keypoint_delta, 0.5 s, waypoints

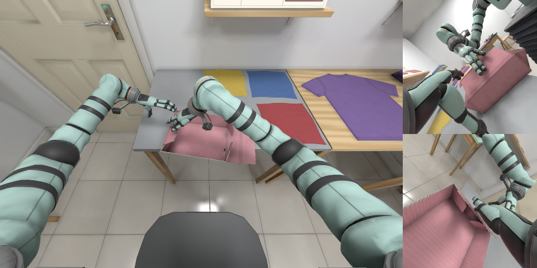R -48 436 310, 15 99 8, -98 13 17, 19, tips 46 87 62, 20 109 93, 4 129 85. L -167 443 382, 44 90 -7, -89 44 13, 81, tips 13 31 89, 18 -110 90, 4 -111 91. Base. Head 0 45. Camera 1280, 0 84 54, 100 0 0

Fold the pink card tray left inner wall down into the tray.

R498501500499499500508499498t500500500i500499500m500499501 L541509494502499500502497500t500500500i500500500m500499500 B500500500
